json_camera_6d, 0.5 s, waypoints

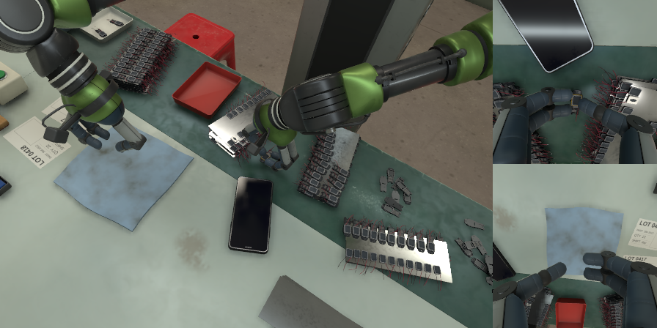R -232 -31 588, -8 54 84, -93 -34 13, 21, tips 0 -20 130, 12 19 130, -12 18 131. L 43 -13 730, -9 54 84, -77 -56 29, 7, tips 0 13 129, 12 -12 131, -12 -11 130. Camera 621, 9 -54 -84
{"right": {"position": [-0.232, -0.031, 0.588], "rotation": [-0.357, 0.770, -0.529, -0.930, -0.344, 0.126], "gripper": 0.021, "thumb": [0.000, -0.020, 0.130], "index": [0.012, 0.019, 0.130], "middle": [-0.012, 0.018, 0.131]}, "left": {"position": [0.043, -0.013, 0.730], "rotation": [-0.627, 0.623, -0.467, -0.774, -0.565, 0.286], "gripper": 0.007, "thumb": [0.000, 0.013, 0.129], "index": [0.012, -0.012, 0.131], "middle": [-0.012, -0.011, 0.130]}}

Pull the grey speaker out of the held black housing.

{"right": {"position": [-0.232, -0.031, 0.588], "rotation": [-0.361, 0.769, -0.528, -0.929, -0.347, 0.129], "gripper": 0.022, "thumb": [0.000, -0.020, 0.130], "index": [0.012, 0.019, 0.131], "middle": [-0.012, 0.019, 0.131]}, "left": {"position": [0.044, -0.018, 0.723], "rotation": [-0.628, 0.623, -0.466, -0.774, -0.565, 0.287], "gripper": 0.000, "thumb": [0.000, 0.010, 0.128], "index": [0.012, -0.009, 0.130], "middle": [-0.012, -0.009, 0.129]}}
